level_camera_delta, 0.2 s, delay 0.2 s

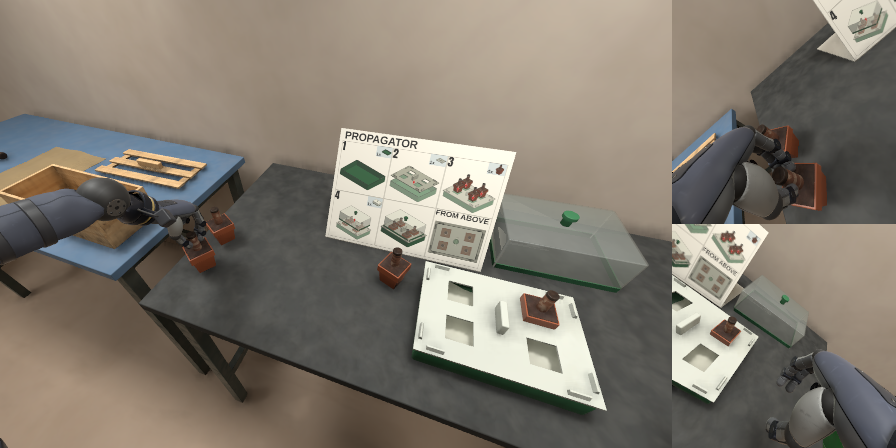R 503 375 108, 0 100 0, 35 0 94, 40, tips 15 19 124, 24 74 125, 6 75 125, -10 40 66, -21 39 59. L -341 498 473, 0 100 0, -36 0 -93, 14, tips 15 -31 124, 24 -59 125, 6 -60 125, -10 -40 63, -21 -39 57. Base. Head 11 43. Camera 598, 0 69 73, 100 0 0

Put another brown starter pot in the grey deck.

R500500500500500500499t500500500i500500500m500500500r500500500l500500500 L575473486500514500486t501486496i498508498m499508497r500500495l500499497 E500500
